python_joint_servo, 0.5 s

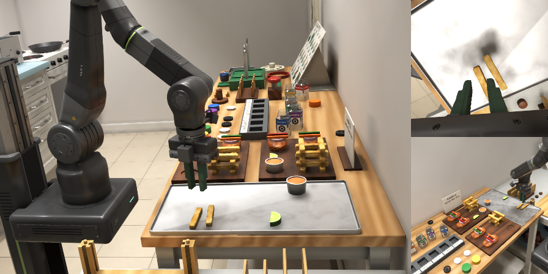R joints 12 26 102 0 53 -83, 436 -144 87, 0 1 -100, 94 -33 0, 22. Torso joints 441. Base. Camera 698 -1141 580, -21 92 -34, 98 19 -9
arm.servo_j([0.206, 0.454, 1.773, 0.008, 0.917, -1.445])
arm.gripper.move(0.022)
torso.move(0.441)
base.move(0.000, 0.000, 0.000)

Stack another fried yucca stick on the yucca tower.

arm.servo_j([0.293, 0.553, 1.789, -0.002, 0.796, -1.846])
